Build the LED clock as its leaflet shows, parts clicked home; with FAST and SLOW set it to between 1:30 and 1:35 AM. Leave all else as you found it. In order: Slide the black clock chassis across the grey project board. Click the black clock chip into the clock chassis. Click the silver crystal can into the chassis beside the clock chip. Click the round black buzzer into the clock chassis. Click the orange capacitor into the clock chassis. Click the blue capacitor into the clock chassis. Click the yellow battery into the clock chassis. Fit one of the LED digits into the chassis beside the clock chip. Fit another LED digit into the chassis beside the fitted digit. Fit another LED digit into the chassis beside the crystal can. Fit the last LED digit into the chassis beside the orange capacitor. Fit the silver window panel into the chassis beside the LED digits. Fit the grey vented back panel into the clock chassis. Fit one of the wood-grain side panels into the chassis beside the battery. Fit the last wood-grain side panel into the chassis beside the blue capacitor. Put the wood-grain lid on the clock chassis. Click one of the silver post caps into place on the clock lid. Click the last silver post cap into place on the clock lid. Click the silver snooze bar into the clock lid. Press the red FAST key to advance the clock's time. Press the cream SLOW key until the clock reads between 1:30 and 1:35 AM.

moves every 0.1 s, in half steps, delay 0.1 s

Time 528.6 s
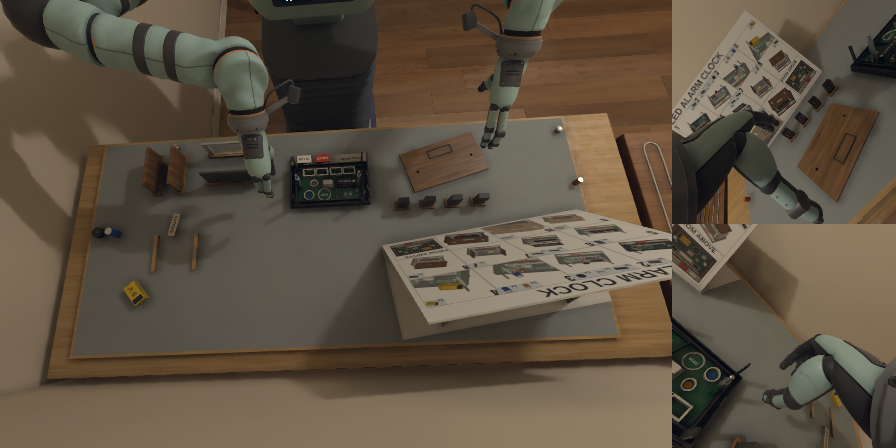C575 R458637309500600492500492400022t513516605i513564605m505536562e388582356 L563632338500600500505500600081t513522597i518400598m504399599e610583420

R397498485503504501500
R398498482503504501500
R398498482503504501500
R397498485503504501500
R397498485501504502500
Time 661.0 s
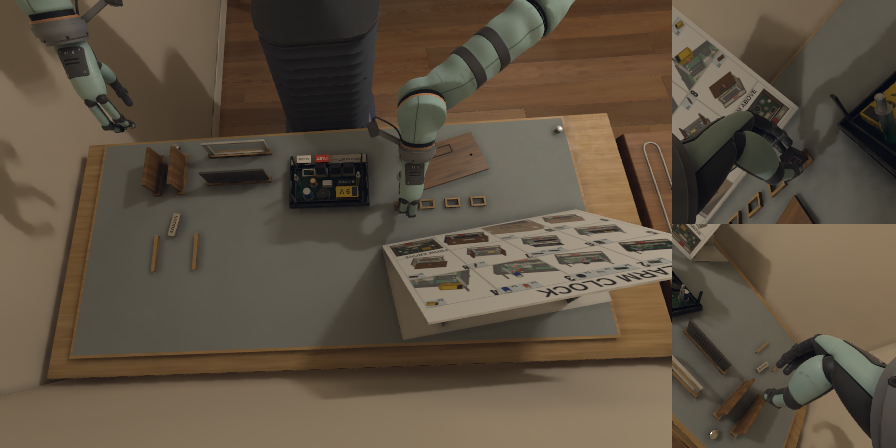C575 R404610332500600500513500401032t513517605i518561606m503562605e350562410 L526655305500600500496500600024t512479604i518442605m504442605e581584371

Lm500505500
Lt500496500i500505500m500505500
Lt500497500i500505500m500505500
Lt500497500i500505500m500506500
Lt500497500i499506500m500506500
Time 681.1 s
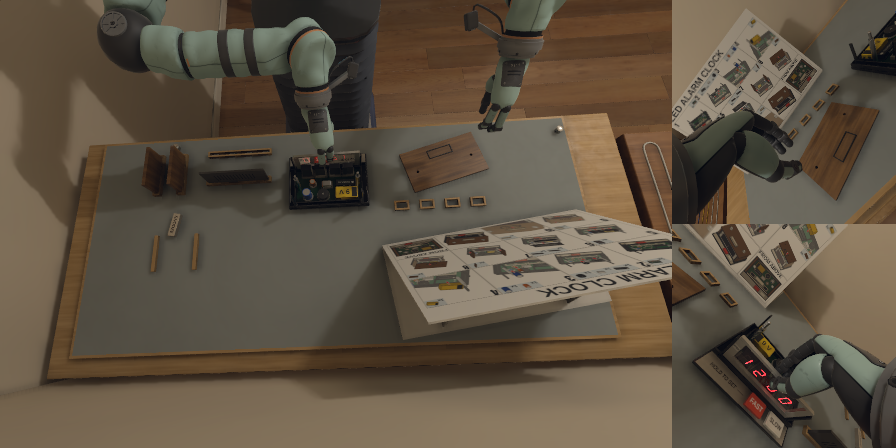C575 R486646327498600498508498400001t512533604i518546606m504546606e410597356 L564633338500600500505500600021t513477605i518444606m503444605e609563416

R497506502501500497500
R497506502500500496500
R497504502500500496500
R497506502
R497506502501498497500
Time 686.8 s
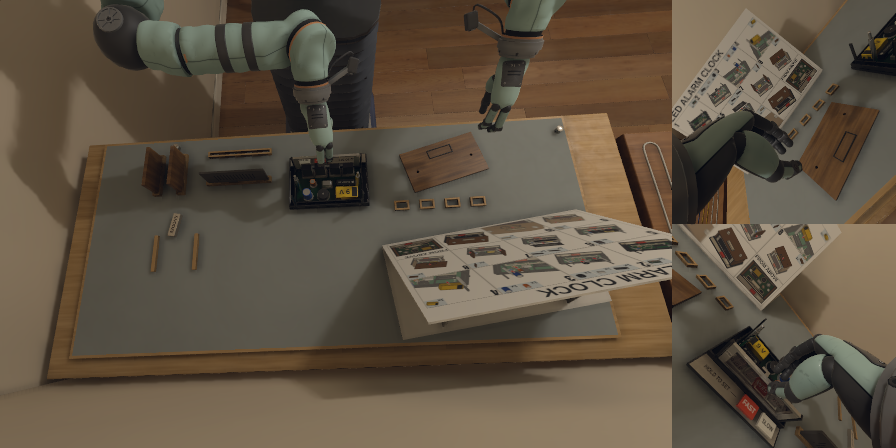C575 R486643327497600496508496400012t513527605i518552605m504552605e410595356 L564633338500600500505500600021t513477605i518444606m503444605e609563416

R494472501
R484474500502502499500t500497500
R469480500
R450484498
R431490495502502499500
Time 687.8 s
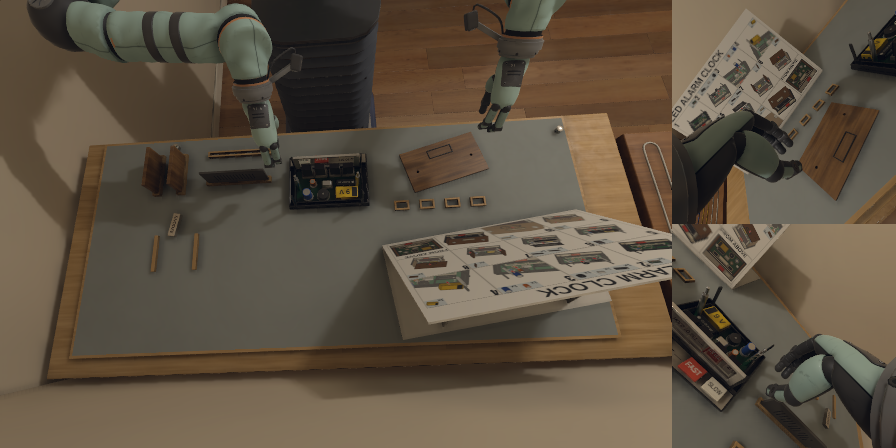C575 R459637325499600498506498400019t513523604i518555605m504555605e385590364 L564633338499600500505500600021t513477605i518444606m503444605e609563416

R416500493502502499500
R430504493502502499500e453486538
R443506495
R458512497500502500500
R476518498
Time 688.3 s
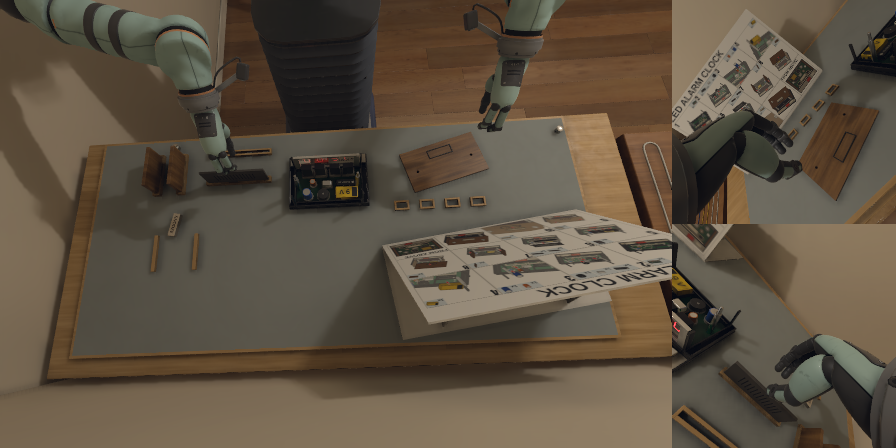C575 R438638322500600500504500400019t513523605i518555605m504555605e368587376 L563633338500600500505500600021t513477605i518444606m503444605e609563416

R488520500
R497516502
R499508503
hold
hold
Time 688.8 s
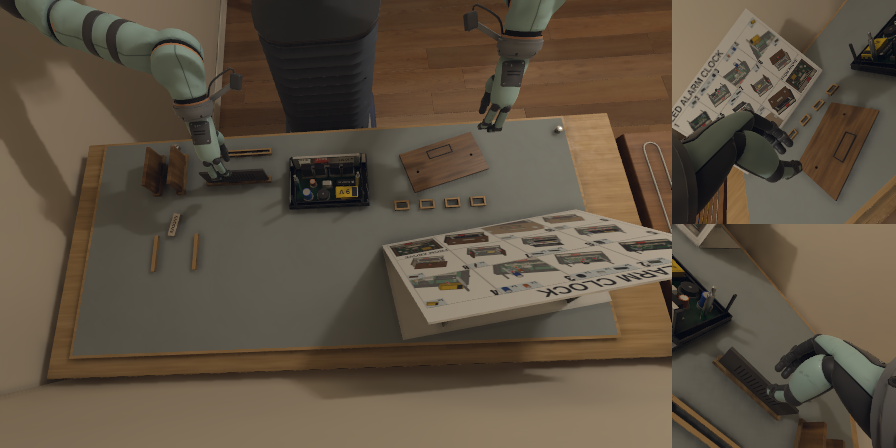C575 R435643322500600500504500400019t513523605i518555605m504555605e366590378 L563633338500600500505500600021t513477605i518444606m503444605e609563416

hold
hold
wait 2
R501498502
hold
hold
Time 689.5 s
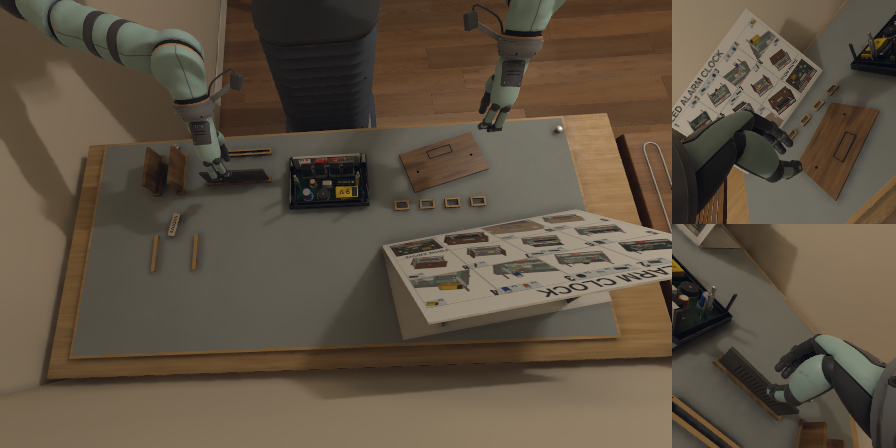C575 R435643322500600500504500400019t513523604i518555605m504555605e366590378 L563633338500600500505500600021t513477605i518444606m503444605e609563416

hold
R501506502
R500518500502500499500
R498524501
R499524503
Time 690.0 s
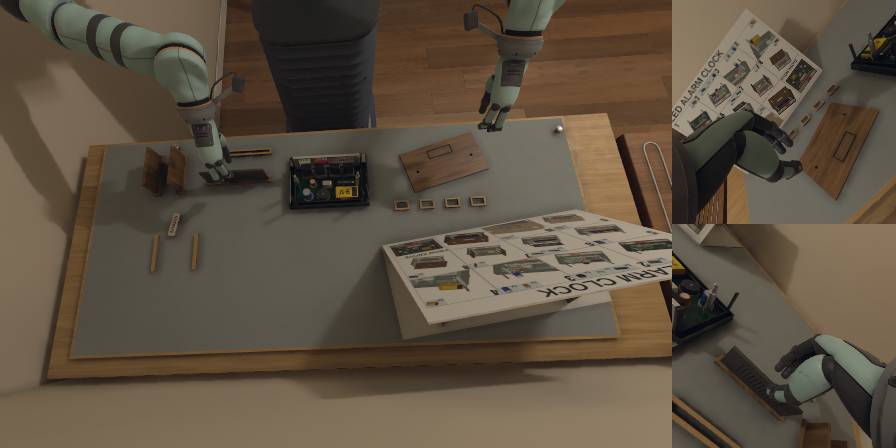C575 R435645322500600500504500400019t513523605i518555605m504555605e367591378 L563633338500600500505500600021t513477605i518444606m503444605e609563416

R499520503
R499514503
R499506503
hold
hold
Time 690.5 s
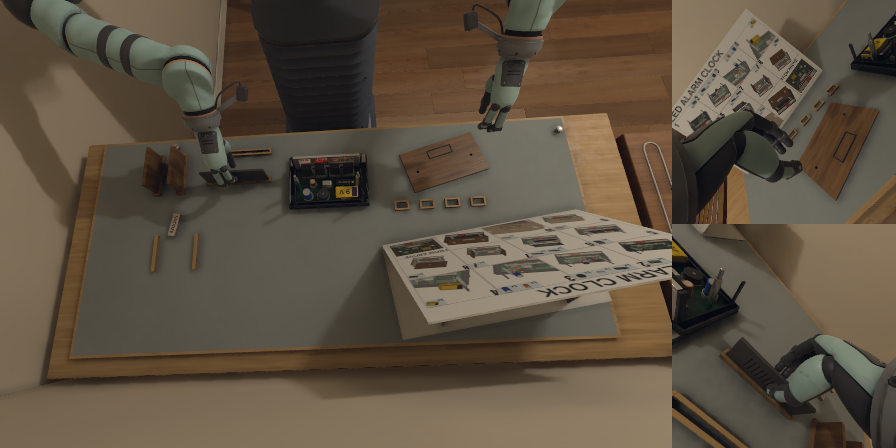C575 R435651322501600501504501400019t513523605i518555605m504555605e367594378 L563633338500600500505500600021t513477605i518444606m503444605e609563416

Rt500504500i500498500m500498500
Rt500506500i500496500m500496500
Rm500496500
Rt500505500i500496500m500496500
Rt500505500i500496500m500495500
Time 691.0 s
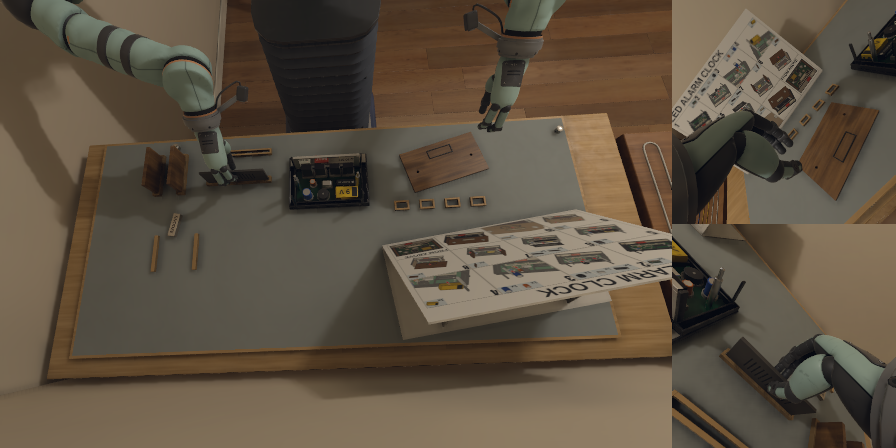C575 R435651322501600501504501400011t513528605i518552605m504552605e367594378 L563633338500600500505500600021t513477605i518444606m503444605e609563416

Rt500505500i500496500
Rt500505500i500495500m500495500
Rt500501500i500495500m499500500
Rt500503499i500499500m500499500
Rt501508497i499498498m500498499
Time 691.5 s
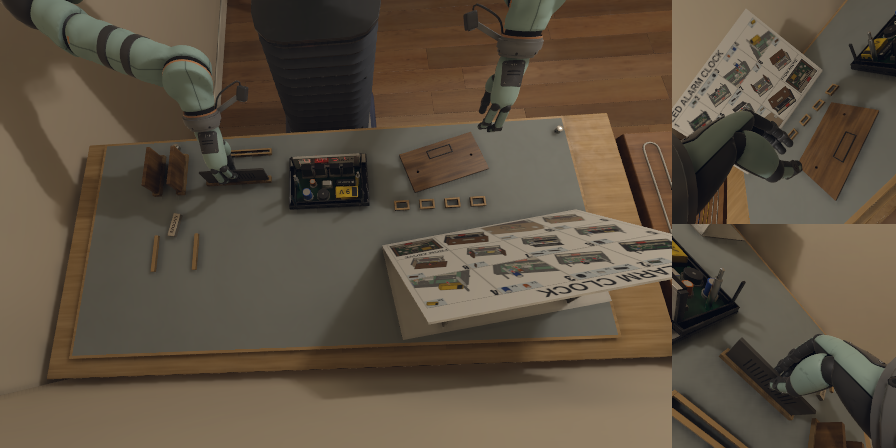C575 R435651322501600501504501400002t513532605i518547606m503547606e367594378 L563633338500600500505500600021t513477605i518444606m503444605e609563416

Rt501511496i499496497
Rt501509497m500497498
Ri500494498m500496498
hold
hold
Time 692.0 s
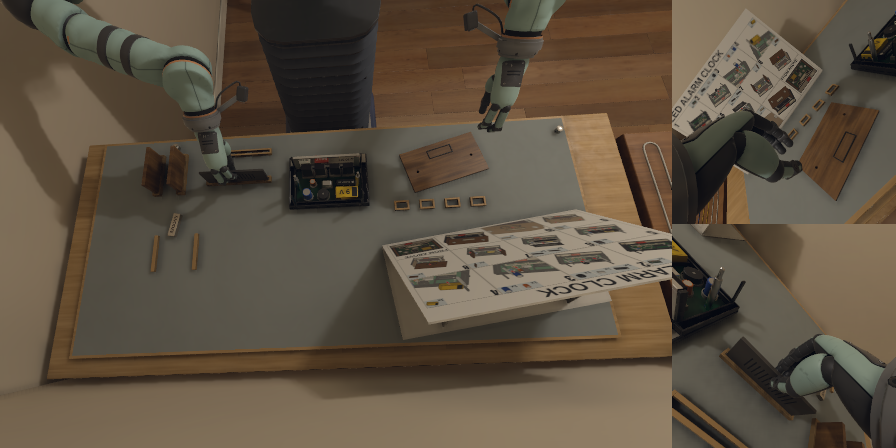C575 R435651322501600501504501400001t513534604i518547605m503547605e367594378 L563633338500600500505500600021t513477605i518444606m503444605e609563416

hold
R500486500
R500474500
R501466502
R501460502
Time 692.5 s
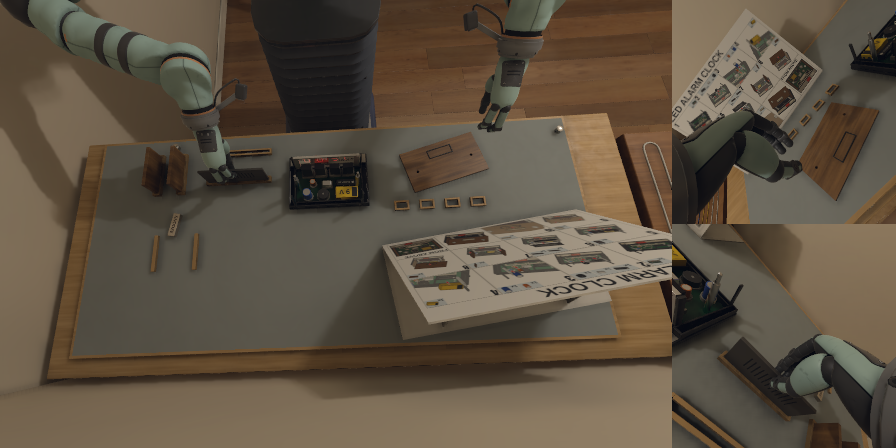C575 R435648321501600501504501400001t513533604i518547605m503547605e367593378 L563633338500600500505500600021t513477605i518444606m503444605e609563416

R504452500
R512448497
R518446491
R525448487
R533454485
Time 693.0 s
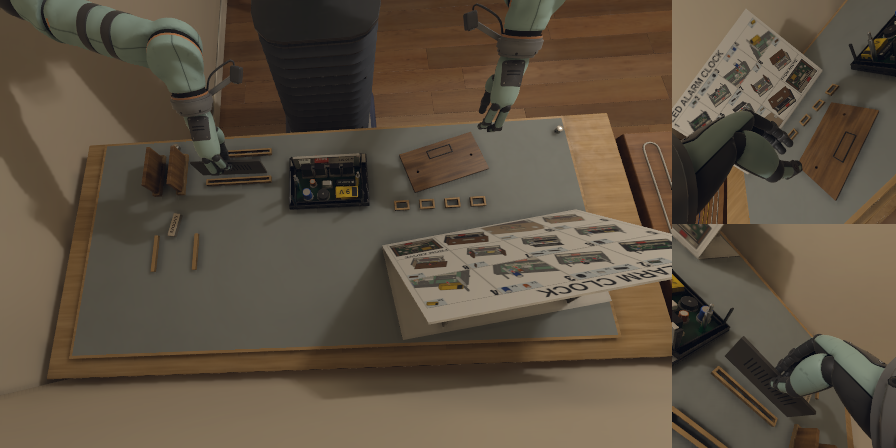C575 R438636320501600500504500400001t513533604i518547605m503547605e368587375 L563633338500600500505500600021t513477605i518444606m503444605e609563416

R536462483
R541468480498500501500
R548474478
R553480475
R558484472
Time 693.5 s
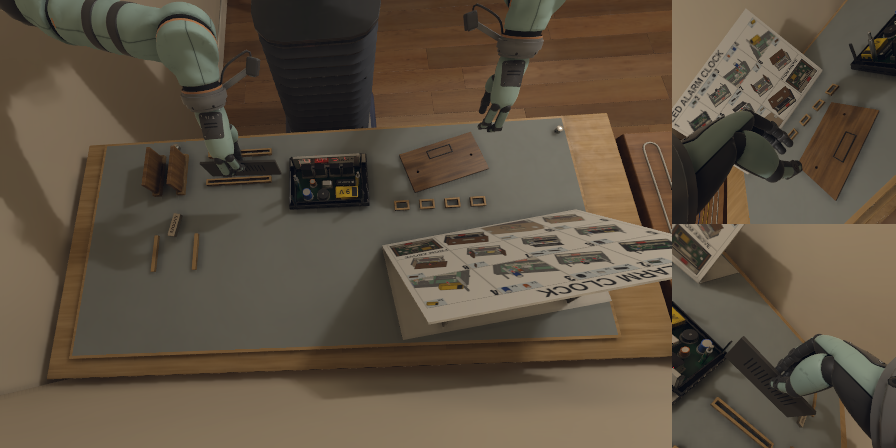C575 R449626314500600500504500400001t513533604i518547605m503547605e378583367 L563633338500600500505500600021t513477605i518444606m503444605e609563416

R570490465
R581494460
R587496459
R587496459
R578496467
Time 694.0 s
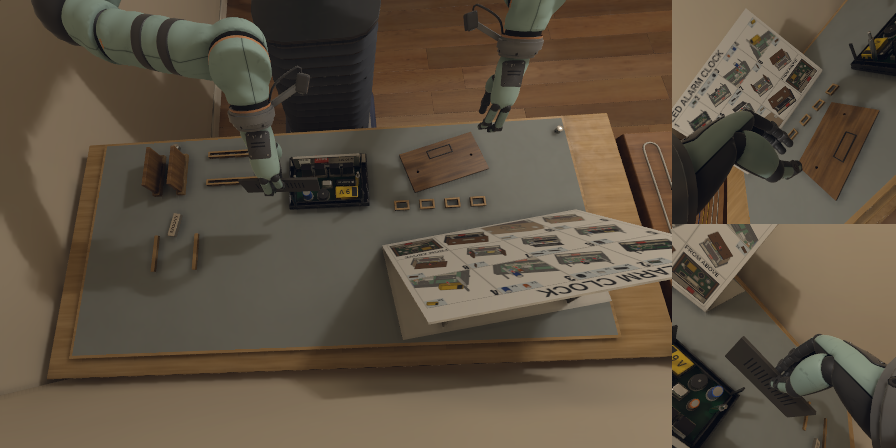C575 R469625304500600501504501400001t513533604i518547605m503547605e400584357 L564633338500600500504500600021t513477605i518444606m503444605e609563416

R567496476
R551498488
R537500499
R516508511
R503520520
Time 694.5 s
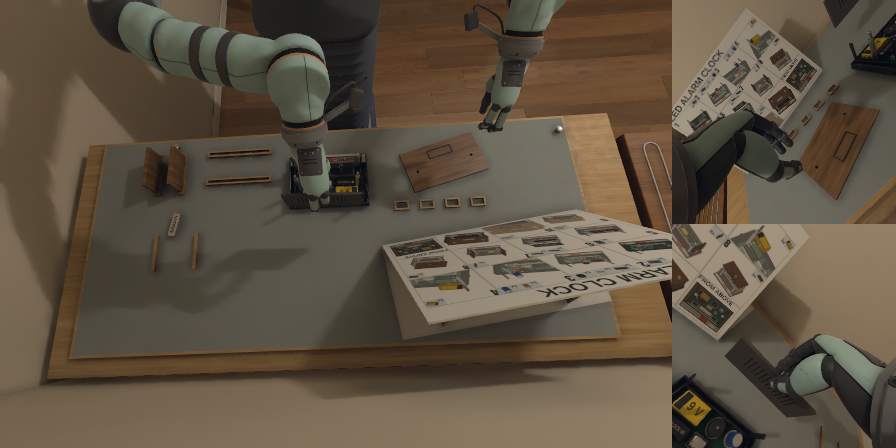C575 R487625298500600501504501400001t513533604i518547605m503547605e418584354 L564633338500600500504500600021t513477605i518444606m503444605e609563416

R497542518
R498562515
R497562511
R499552505
R498538504
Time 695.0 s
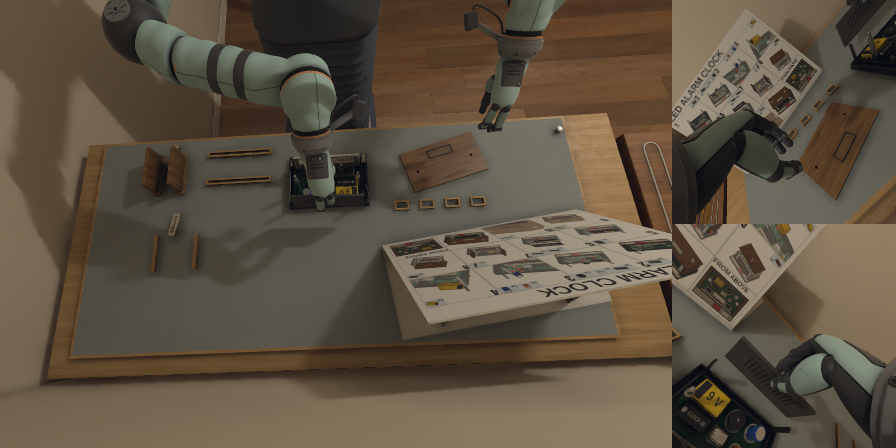C575 R487638301500600500504500400001t513533604i518547605m503547605e417592355 L564633338500600500505500600021t513477605i518444606m503444605e609563416

R497524502e504508500
R497508502
hold
hold
hold
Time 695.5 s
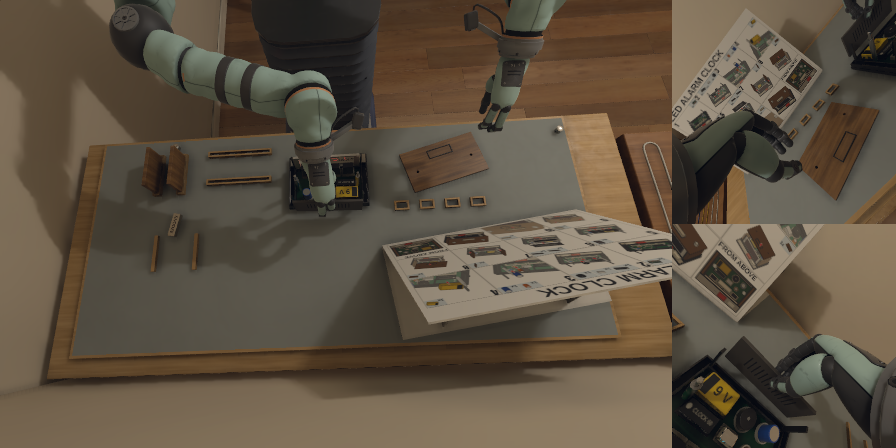C575 R487645301500600500504500400001t513533604i518547605m503547605e417594355 L564633338500600500505500600021t513477605i518444606m503444605e609563416

hold
hold
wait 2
R497496502
hold
hold
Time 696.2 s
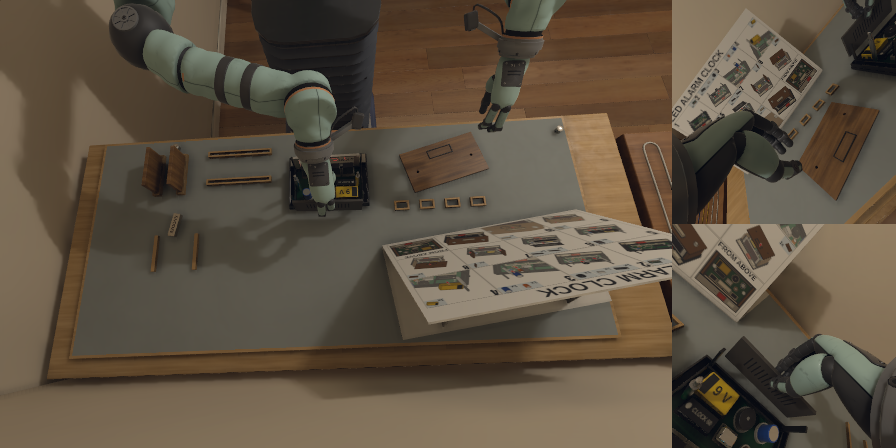C575 R487644301500600500504500400001t513533604i518547605m503547605e417594355 L564633338500600500505500600021t513477605i518444606m503444605e609563416

hold
R498496508500496504500
R498494513500494507500
R498494513500496504500t500508497
R498496513
R499498517
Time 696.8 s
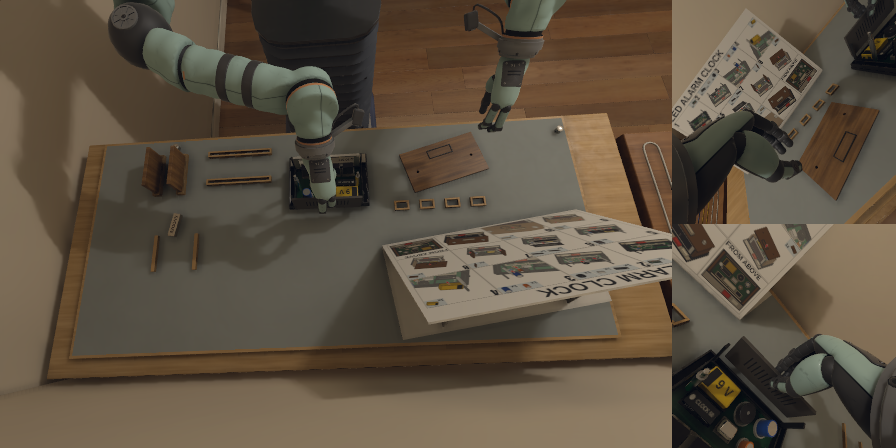C575 R487644303497600500507500400001t513533604i518547605m503547605e417594355 L564633338500600500505500600021t513477605i518444606m503444605e609563416

R497498518
R497498514
R497500507
R498500501
R498502501
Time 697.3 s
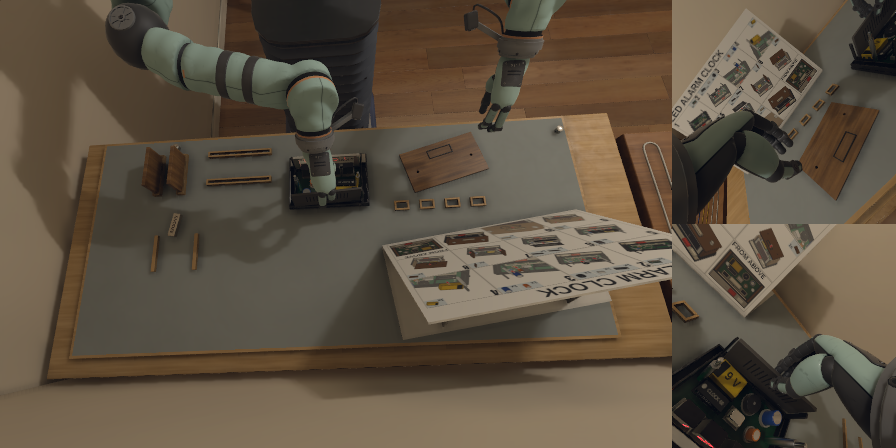C575 R487645306497600500507500400001t512533604i518546605m503547605e416594355 L564633338500600500505500600021t513477605i518444606m503444605e609563416

R498502504
R499502503
R501500502
R501500502
R501502502
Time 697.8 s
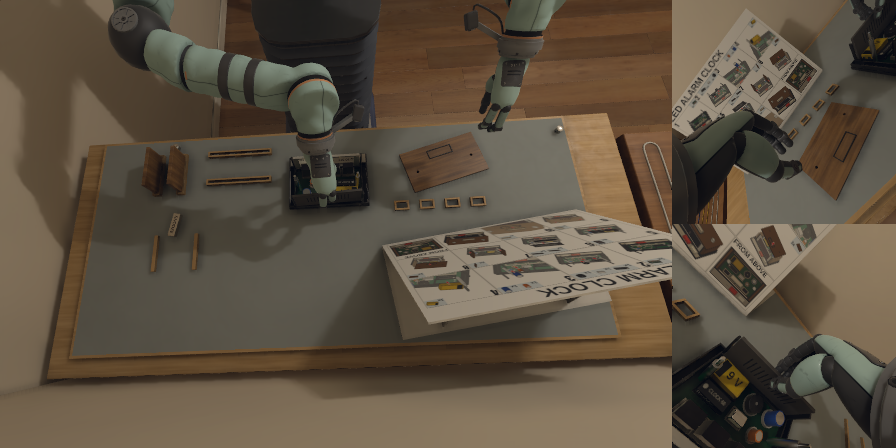C575 R487646306496600500507501400001t512533604i518546605m503547605e416595355 L564633338500600500505500600021t513477605i518444606m503444605e609563416

R499504503
R499506503
R497508502499500498500
R494510501500500496500
R492510502501500495500
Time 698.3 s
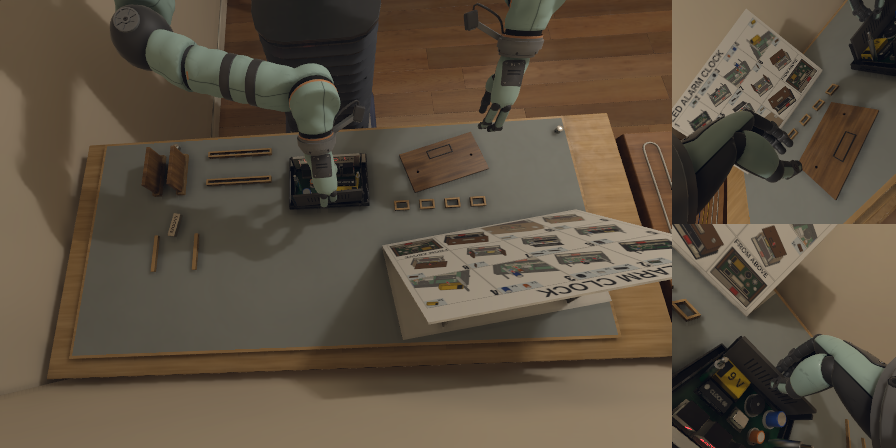C575 R488646306497600500507500400001t512533604i518546605m503547605e417595355 L564633338500600500505500600021t513477605i518444606m503444605e609563416

R492510502
R494508501501500497500
hold
hold
hold
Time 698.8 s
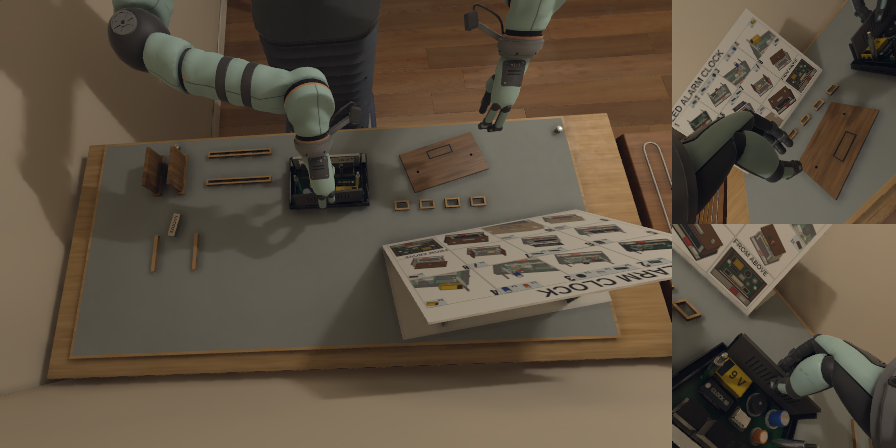C575 R487648306500600500507500400001t512533604i518546605m503547605e415597356 L564633338500600500505500600021t513477605i518444606m503444605e609563416

hold
hold
R497498502
R497492502
R497490502
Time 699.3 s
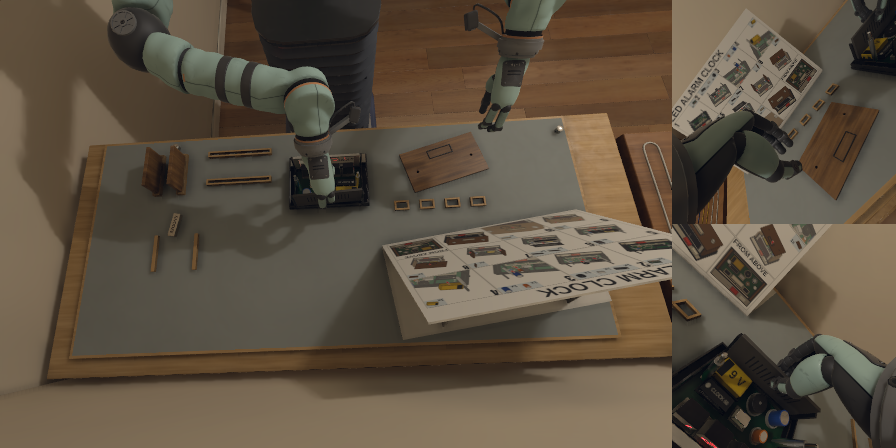C575 R487648306500600500507500400001t512533604i518546605m503547605e415596356 L564633338500600500505500600021t513477605i518444606m503444605e609563416

R499488503
hold
hold
hold
hold
hold
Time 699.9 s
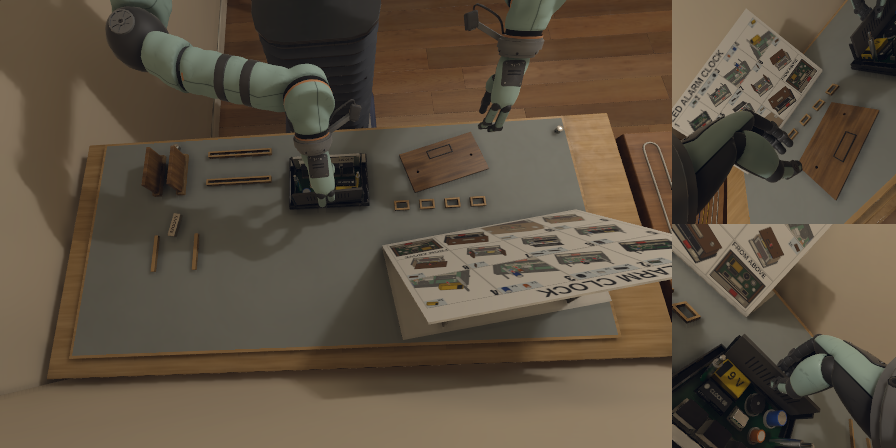C575 R487646306500600500507500400001t512533604i518546605m503547605e415596355 L564633338500600500505500600021t513477605i518444606m503444605e609563416

R499494503498506504500
R499494503498510508500
hold
R498498501
R498500501
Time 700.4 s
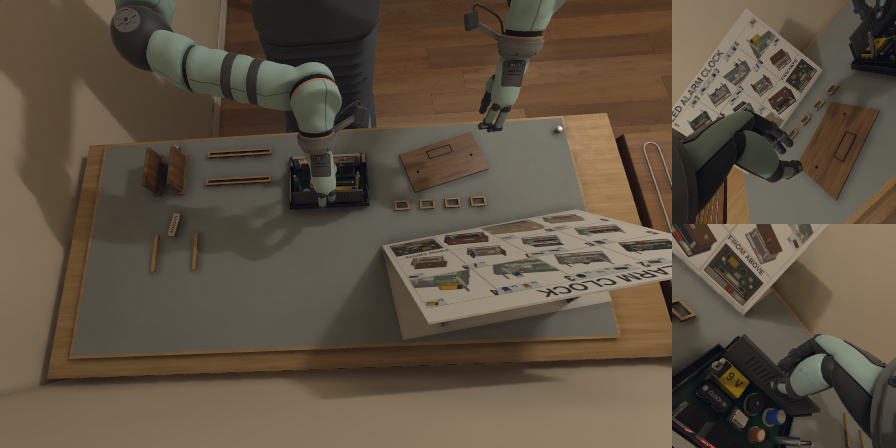C575 R487646306496600500502500400001t512533604i518546605m503547605e417595355 L564633338500600500505500600021t513477605i518444606m503444605e609563416

R498502501t502509498
R497502502
R498502504
R501500502
R504500502
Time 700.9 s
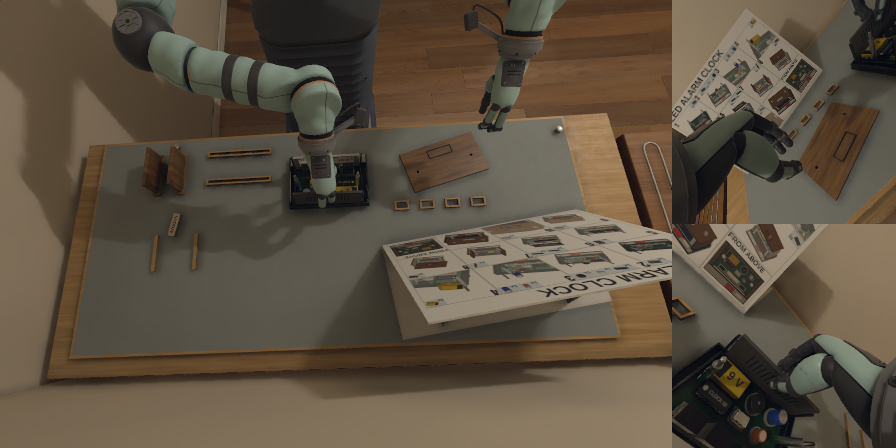C575 R487647306496600500502500400001t513533605i518546605m503547605e417596355 L564633338500600500505500600021t513477605i518444606m503444605e609563416

R502500503
R499502503
R498504501
R497504502499500498500
R495504503500500496500
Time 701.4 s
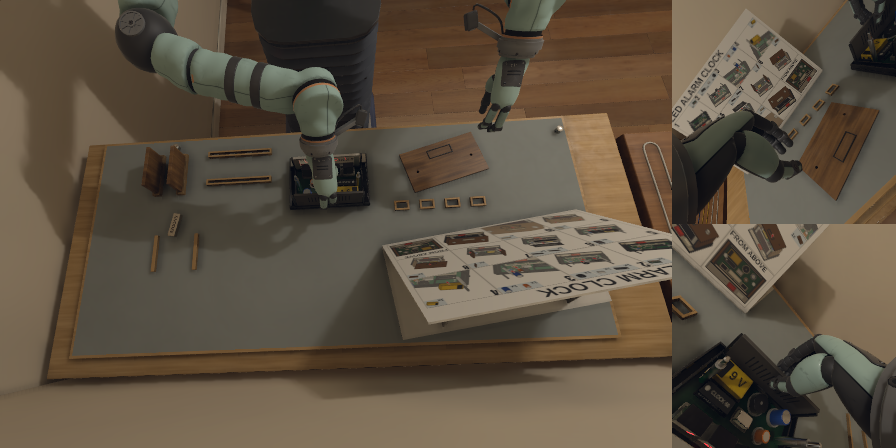C575 R488649306496600500502500400001t512533605i518546605m503547605e418596355 L564633338500600500505500600021t513477605i518444606m503444605e609563416

R494502501500500496500
R494500501500500496500
R497500502
hold
hold
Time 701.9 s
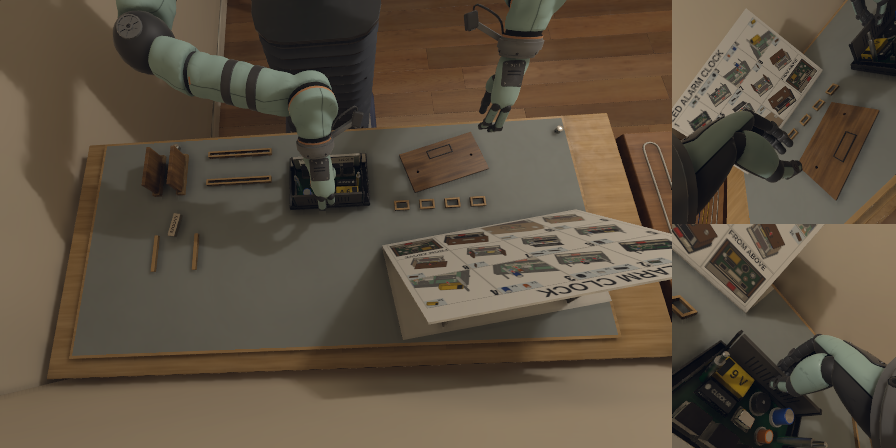C575 R487650306500600499502499400001t513533605i518546605m503547605e416598356 L564633338500600500505500600021t513477605i518444606m503444605e609563416

hold
hold
hold
Rt501505498i500498499m500498499
Rt499500500i500499500m500499500
Rt500499500i500501500m500501500
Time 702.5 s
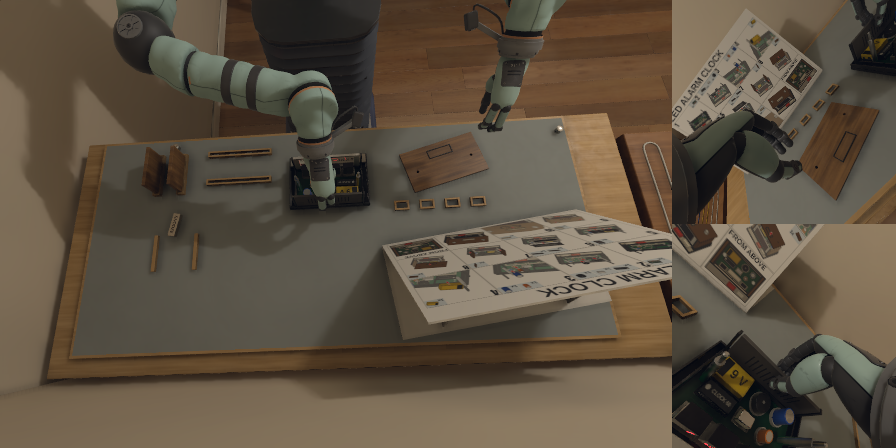C575 R487650306500600500502500400001t513533605i518547605m503547605e416598356 L564633338500600500505500600021t513477605i518444606m503444605e609563416

Rt500498500i500502500m500502500
Rt500498500i500503500m500503500
Rt500497500i500503500m500503500
Rt500495500i500504500m500504500
Ri500502500m500502500
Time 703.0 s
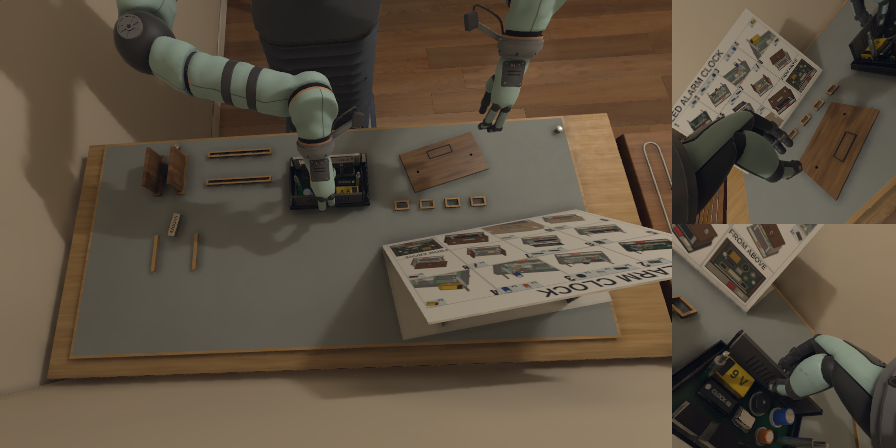C575 R487650306500600500502500400008t512529605i518550605m503550605e416598356 L564633338500600500505500600021t513477605i518444606m503444605e609563416

hold
hold
Rt501500499
hold
R497488502
R497474502
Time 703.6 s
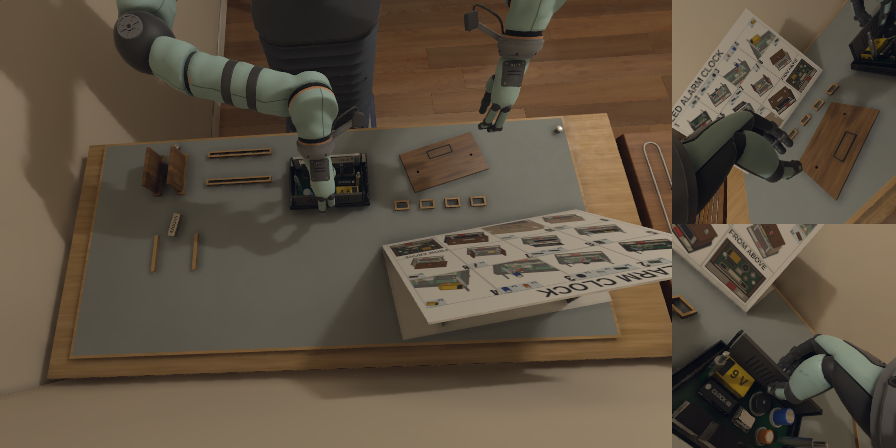C575 R487650306500600500502500400013t513526604i518552605m503552605e416598356 L564633338500600500505500600021t513477605i518444606m503444605e609563416

R499468503
R499470503
R498480501
R498490501
hold
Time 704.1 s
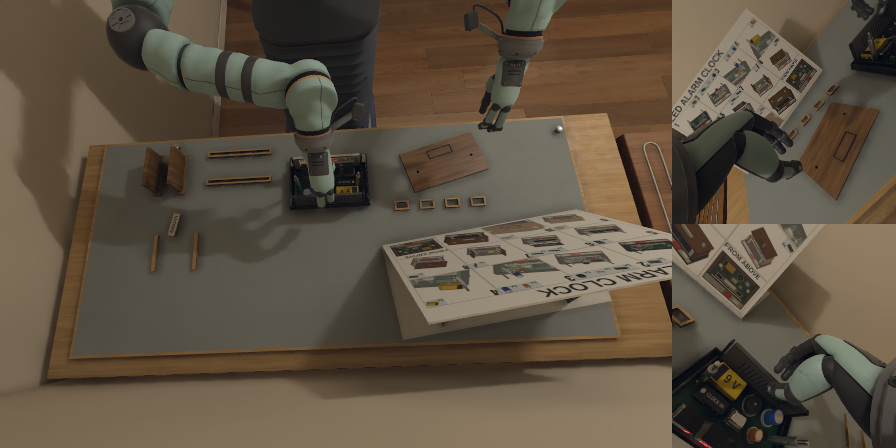C575 R487644306500600499502500400013t513526604i518552605m503552605e415595355 L564633338500600500505500600021t513477605i518444606m503444605e609563416

hold
hold
hold
R495482503499498498500t500497500i500504500m500504500
R491468505499494498500
R481468507500486500500
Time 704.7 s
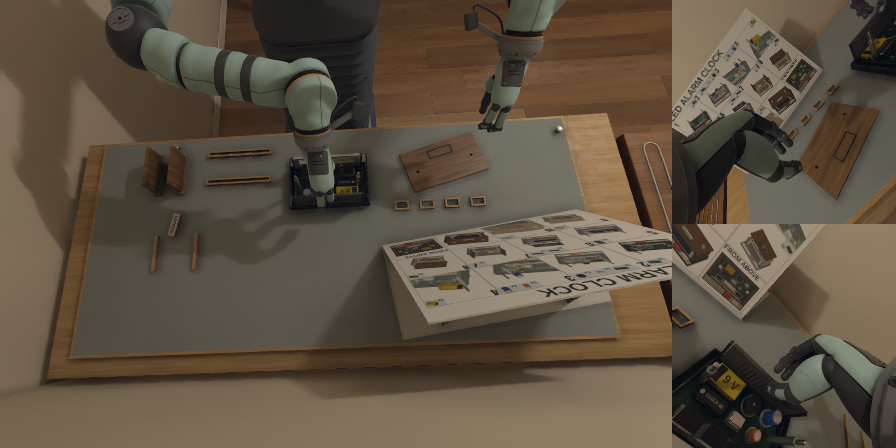C575 R487643306500600499503499400014t513526604i518552605m503553605e415594355 L564633338499600500505500600021t513477605i518444606m503444605e609563416

R467472511500480500500
R449480517500474500500
R435488521500468500500
R427492523502464499500
R426496524503464501500
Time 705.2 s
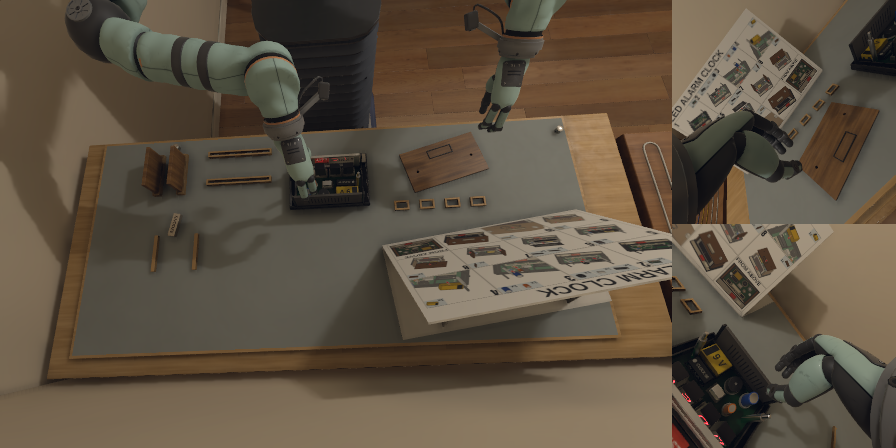C575 R476637309500600499524498403020t513524604i518556605m503556605e399592358 L564633338499600500505500600021t513477605i518444606m503444605e609563416

R426498524501464502500
R426498524500462500500e421490543
R426498524502462499500
R426498524502464499500
R426500524502464499500
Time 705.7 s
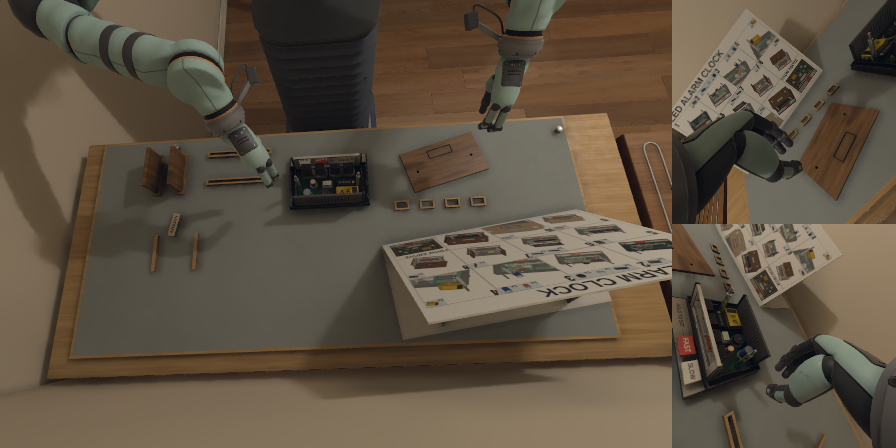C575 R456636315500600499556499417020t513524604i518556605m503556605e376590369 L564633338500600500505500600021t513477605i518444606m503444605e609563416

R425500522501464502500
R426498524501462502500
R426498524502462499500
R426500524502464499500
R426500524502464499500
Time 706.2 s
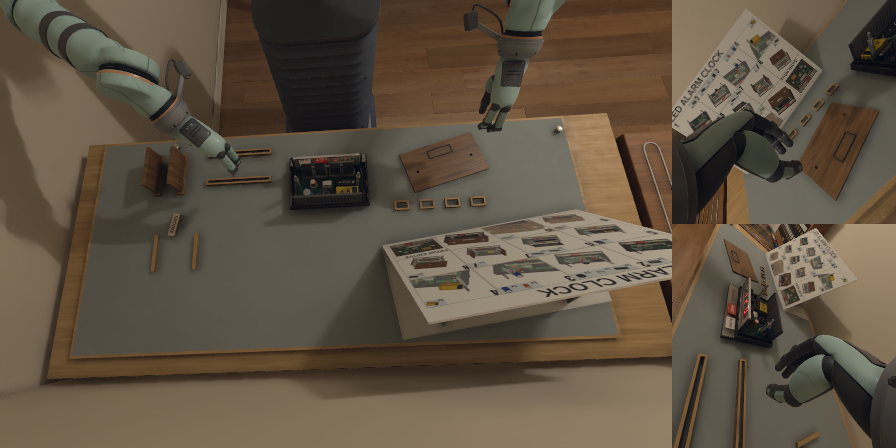C575 R436637322501600499582499442020t513524604i518556605m503556605e361587383 L563633338499600500505500600021t513477605i518444606m503444605e609563416

R426498524501462502500
R426498524501462502500
R426500524502464499500
R427500523502464499500
R432504523501466502500
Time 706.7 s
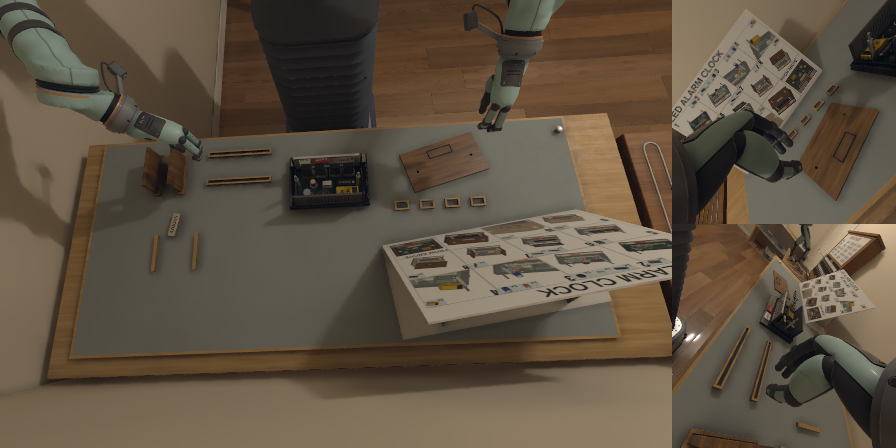C575 R415637328501600499597499474020t513524604i518556605m503556605e354585394 L563633338500600500505500600021t513477605i518444606m503444605e609563416

R440508520501468502500
R454516516503474501500
R469522510503480501500
R485522507500488500500
R495518503500494500500
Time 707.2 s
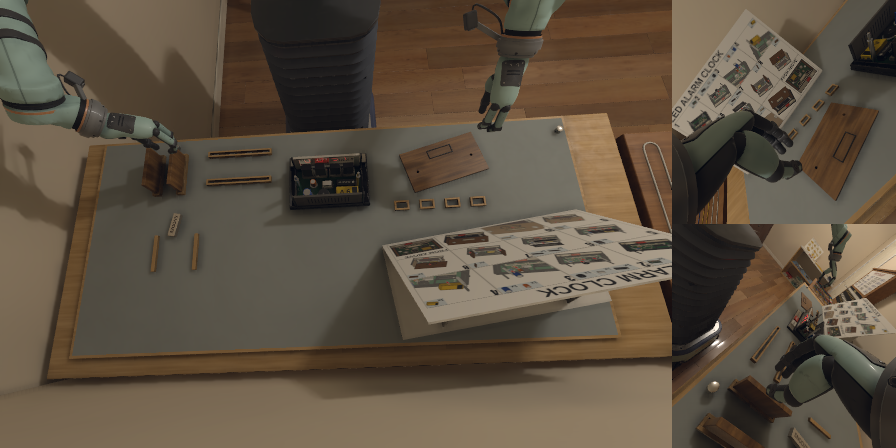C575 R401641332501600500600499501020t513524604i518556605m503556605e353587397 L563633338500600500505500600021t513477605i518444606m503444605e609563416

R499510503
hold
hold
hold
hold
hold
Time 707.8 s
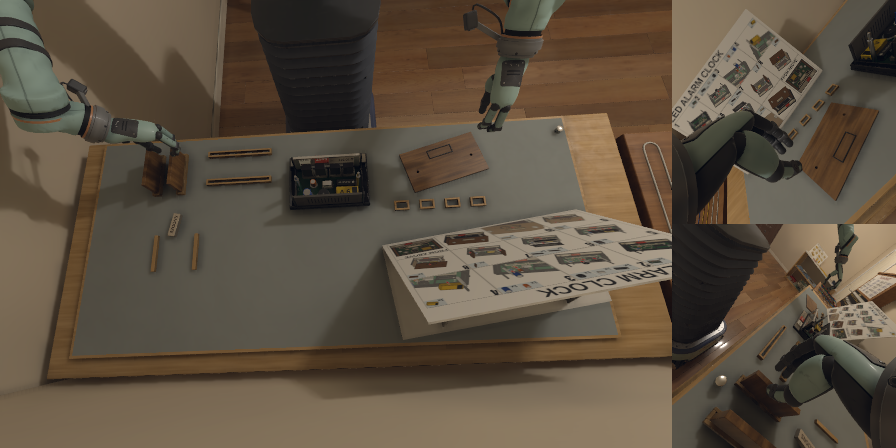C575 R400644333501600500600499503020t513524604i518556605m503556605e353588396 L563633338500600500505500600021t513477605i518444606m503444605e609563416

hold
R503496501
hold
R501498502
hold
hold
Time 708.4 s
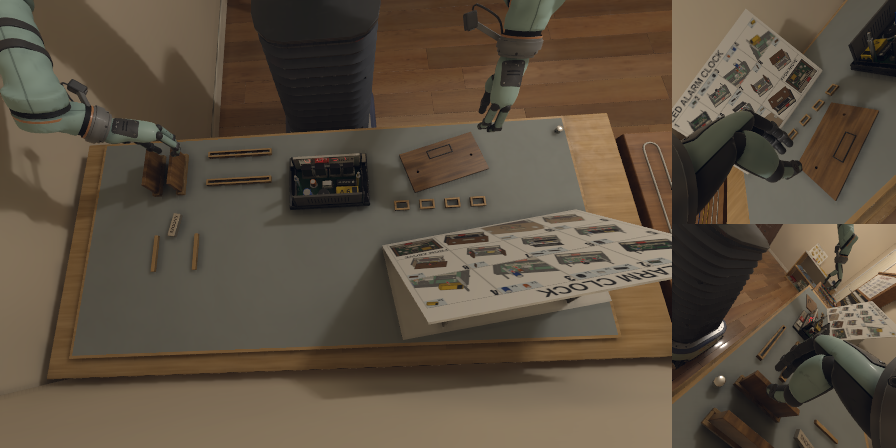C575 R401644332501600500600499503020t513524604i518556605m503556605e353588396 L563633338500600500505500600021t513477605i518444606m503444605e609563416

R500506500498500501500
R499518498
R500522500
R498522501501500502500
R498518501
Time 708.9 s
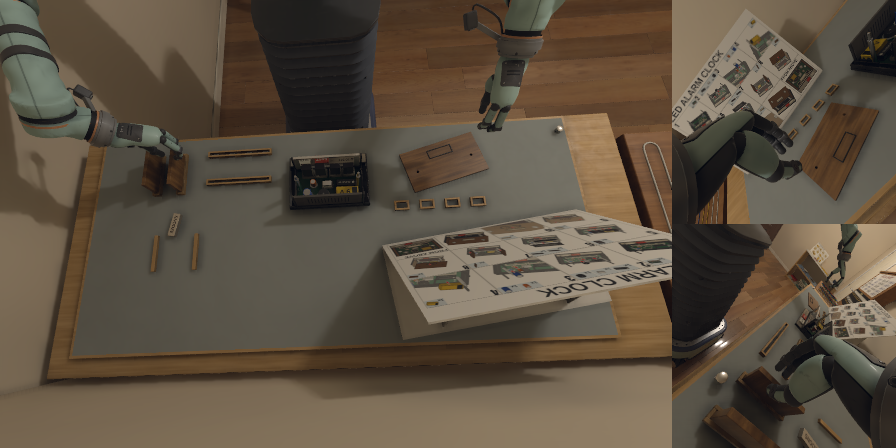C575 R401647332501600500600499504020t513524604i518556605m503556605e353590396 L563633338500600500505500600021t513477605i518444606m503444605e609563416

R501514502
hold
hold
Rt500502500i500498500m500497500
Rt500504500i500496500m500495500
